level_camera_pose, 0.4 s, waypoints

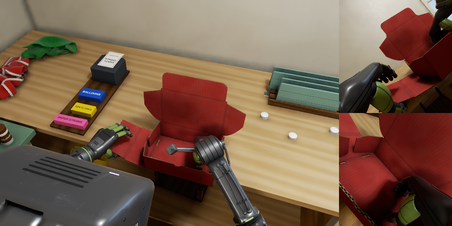R 84 801 568, 0 100 0, 5 0 100, 52, tips 15 16 124, 21 83 125, 4 84 125, -12 85 121, -28 87 109. L -176 774 622, 42 75 51, -48 66 -57, 66, tips 15 -5 124, 21 -86 125, 4 -86 125, -13 -87 121, -28 -89 109. Base. Camera 1618, -1 71 71, 100 2 0
R521700392500600500505500600052t500500500i500500500m500500500r500500500l500500500 L456693406542575551452566443066t500500500i500500500m500500500r500500500l500500500 B500500500

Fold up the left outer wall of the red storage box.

R521703392500600500505500600057t500495500i500501500l500499500 L462683408535587534437549440063t500497500m500501500
